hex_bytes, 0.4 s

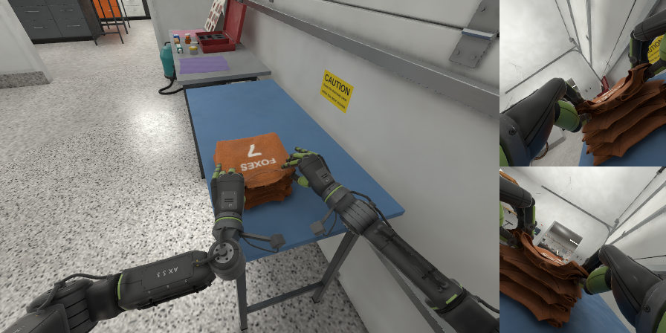R 105 428 471, -51 49 71, -28 -87 40, 0, tips 17 36 125, 21 51 126, 4 49 124, -13 47 122, -28 88 110. L -36 428 423, -3 50 87, 2 87 -50, 2, tips 15 -31 124, 22 -47 125, 6 -48 126, -12 -46 122, -28 -88 110. Base. Head 0 42. Camera 1279, 0 67 74, 100 0 0

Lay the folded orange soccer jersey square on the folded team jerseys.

8007DC80F800800800FFF800800800800800800800800800800800800800800800809825812800800800FFF800800800800800800800800800800800800800800800800800800800800
